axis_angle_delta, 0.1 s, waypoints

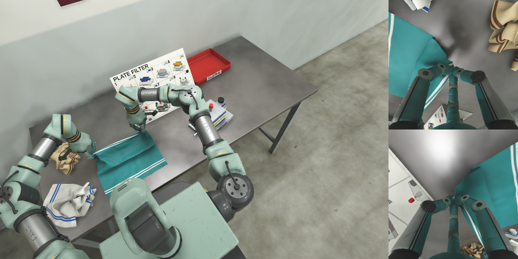R 599 -102 85, 0 0 -100, -51 86 0, 1, tips 0 -6 147, 7 7 146, -8 6 146. L 603 163 85, 0 0 -100, 50 87 0, 0, tips 0 5 146, 9 -2 143, -6 -3 145. Base. Camera -62 -46 913, 50 -27 -82, -54 -84 -5

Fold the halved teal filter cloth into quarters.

right position: 1.4 -0.1 -1.2; rotation: 0.34 0.28 0.90 0.5; gripper: 4.4; thumb: 0.0 3.3 -2.5; index: -3.5 -2.3 -3.6; middle: 3.6 -2.2 -3.6
left position: 1.5 -0.1 -1.3; rotation: 0.29 0.94 0.17 0.6; gripper: 3.8; thumb: 0.0 -2.8 -2.2; index: -3.2 1.5 -2.8; middle: 3.3 1.9 -3.4
base: 0.1 0.0 0.0
